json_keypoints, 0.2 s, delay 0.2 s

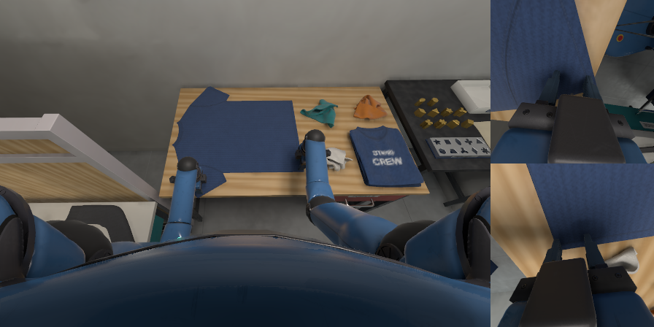R 534 -281 824, 0 0 -100, 100 2 0, 45. L 413 219 816, 0 0 -100, -100 -2 0, 47. Base. Head 0 63. Camera 94 0 1687, 46 0 -89, 0 -100 0
{"right": {"points": [534.1, -281.4, 944.5, 501.6, -281.7, 824.5, 566.7, -280.6, 824.5]}, "left": {"points": [412.9, 219.1, 935.6, 379.5, 218.6, 815.5, 446.5, 220.2, 815.6]}, "base": [0.0, 0.0, 0.000], "head": [0.001, 1.098]}

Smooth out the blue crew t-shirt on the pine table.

{"right": {"points": [534.3, -281.3, 942.8, 501.7, -281.7, 822.8, 566.9, -280.6, 822.9]}, "left": {"points": [412.0, 219.1, 934.2, 379.6, 218.9, 814.2, 444.6, 219.9, 814.3]}, "base": [0.0, 0.1, 0.000]}
